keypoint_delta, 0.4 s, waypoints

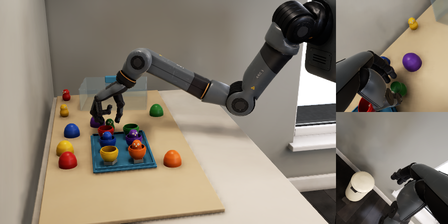R 608 396 1736, 0 100 0, -36 0 93, 96, tips 17 -13 122, 29 106 123, 6 107 125, -18 107 121. L -193 508 1329, 1 100 -1, 100 -1 2, 33, tips 17 -22 124, 26 -72 125, 6 -72 124, -13 -40 67. Base. Camera 1386, 0 34 94, 100 1 0

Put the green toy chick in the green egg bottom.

R500500500t500500500i500500500r500500500 L500506500495500500504500500t500497500i499503500m500502500r500500500
